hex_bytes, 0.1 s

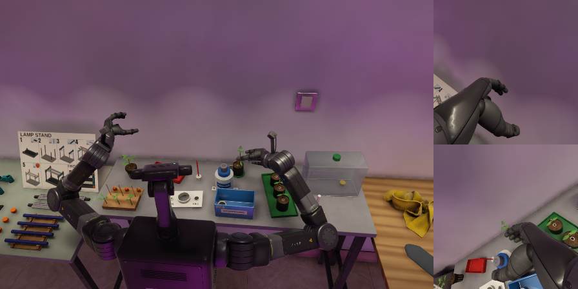R 75 857 942, -88 36 32, 46 41 79, 80, tips 15 -1 124, 21 94 126, 4 95 125, -12 95 122, -28 96 106. L -392 699 992, 64 29 71, 64 31 -71, 79, tips 15 1 124, 24 -91 125, 6 -94 125, -10 -40 67, -21 -39 60. Base. Camera 1089, -3 64 77, 100 5 0

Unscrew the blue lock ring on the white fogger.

8097F483F7B773F7E83D28008258087FF7E080080080C8008008008008067EE80A7B98AE88C77176081668F8007CD8018008357FE800830800800800800800800800800800800
